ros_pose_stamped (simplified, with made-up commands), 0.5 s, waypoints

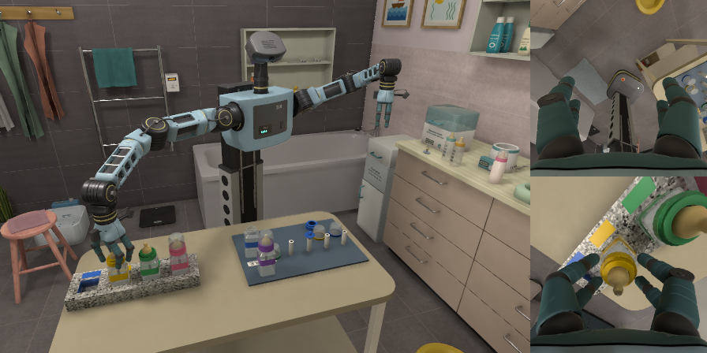R 258 -754 123, 0 0 -100, 93 36 0, 49, tips 19 -32 131, 19 32 131, -19 32 131, -19 -32 131. L 428 363 369, 0 0 -100, 52 -86 0, 112, tips 19 66 131, 19 -66 131, -19 -66 131, -19 66 131. Base. Camera 1149 -941 757, -68 60 -42, 66 75 0
right_pose: {position: {x: 0.2585, y: -0.7540, z: 0.1227}, orientation: {x: -0.564, y: -0.826, z: 0.002, w: 0.002}}
right_gripper: {position: 0.0485}
right_thumb: {thumb_x: 0.0191, thumb_y: -0.0325, thumb_z: 0.1306}
right_index: {index_x: 0.0186, index_y: 0.0322, index_z: 0.1308}
right_middle: {middle_x: -0.0186, middle_y: 0.0322, middle_z: 0.1308}
right_ring: {ring_x: -0.0186, ring_y: -0.0321, ring_z: 0.1307}
left_pose: {position: {x: 0.4278, y: 0.3633, z: 0.3692}, orientation: {x: -0.964, y: -0.268, z: 0.001, w: 0.001}}
left_gripper: {position: 0.1117}
left_thumb: {thumb_x: 0.0186, thumb_y: 0.0661, thumb_z: 0.1310}
left_index: {index_x: 0.0186, index_y: -0.0661, index_z: 0.1311}
left_middle: {middle_x: -0.0186, middle_y: -0.0661, middle_z: 0.1310}
left_ring: {ring_x: -0.0186, ring_y: 0.0661, ring_z: 0.1310}
base: {forward: 0.0000, left: 0.0000, turn_left: 0.000}

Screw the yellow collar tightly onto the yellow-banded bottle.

right_pose: {position: {x: 0.2587, y: -0.7535, z: 0.1227}, orientation: {x: -0.387, y: -0.922, z: 0.002, w: 0.002}}
right_gripper: {position: 0.0491}
right_thumb: {thumb_x: 0.0191, thumb_y: -0.0323, thumb_z: 0.1305}
right_index: {index_x: 0.0186, index_y: 0.0333, index_z: 0.1308}
right_middle: {middle_x: -0.0186, middle_y: 0.0334, middle_z: 0.1308}
right_ring: {ring_x: -0.0186, ring_y: -0.0326, ring_z: 0.1307}
left_pose: {position: {x: 0.4280, y: 0.3632, z: 0.3691}, orientation: {x: -0.964, y: -0.268, z: 0.000, w: 0.000}}
base: {forward: 0.0000, left: 0.0001, turn_left: 0.000}
